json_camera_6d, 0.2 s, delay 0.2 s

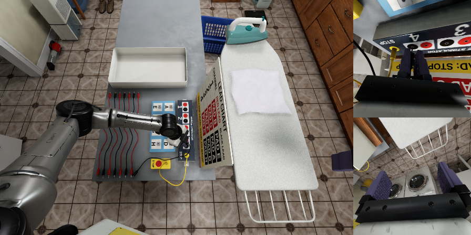R 417 116 354, 0 36 93, 96 28 -11, 94. L 35 124 778, 40 53 75, 49 -81 32, 11. Head 17 69. Camera 849, 0 -36 -93
{"right": {"position": [0.417, 0.116, 0.354], "rotation": [0.295, -0.891, 0.345, 0.955, 0.276, -0.106], "gripper": 0.094}, "left": {"position": [0.035, 0.124, 0.778], "rotation": [-0.773, -0.240, 0.587, 0.492, -0.812, 0.315], "gripper": 0.011}, "head": [0.301, 1.201]}

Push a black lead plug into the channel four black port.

{"right": {"position": [0.417, 0.116, 0.354], "rotation": [0.295, -0.891, 0.345, 0.956, 0.275, -0.106], "gripper": 0.094}, "left": {"position": [0.036, 0.128, 0.791], "rotation": [-0.773, -0.241, 0.587, 0.492, -0.811, 0.315], "gripper": 0.000}, "head": [0.303, 1.201]}
